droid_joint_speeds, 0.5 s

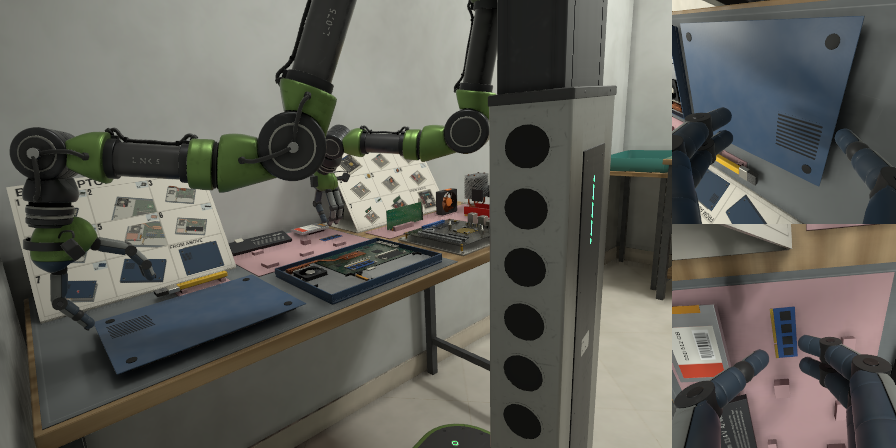R joints -19 3 93 -20 -61 -147, 529 -98 60, 0 0 -100, -99 16 0, 27, tips 0 -23 145, 12 21 147, -12 21 147. L joints 52 15 85 -6 -89 -153, 366 556 98, -9 -47 -88, 15 87 -48, 96, tips 0 57 145, 12 -56 146, -12 -55 146. Torso joints 725. Base. Camera -352 770 343, 68 -69 -24, -73 -68 -9

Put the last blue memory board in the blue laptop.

[0.01, 0.00, -0.21, -0.04, 0.20, 0.08, 0.79, 0.000, 0.000, 0.000, 0.000, 0.000, 0.000, 0.000, 0.000, 0.000, 0.00, 0.00, 0.00, 0.00, 0.00, 0.00, 0.24, 0.000, 0.000, 0.000, 0.000, 0.000, 0.000, 0.000, 0.000, 0.000, 0.000, 0.000, 0.000, 0.000]
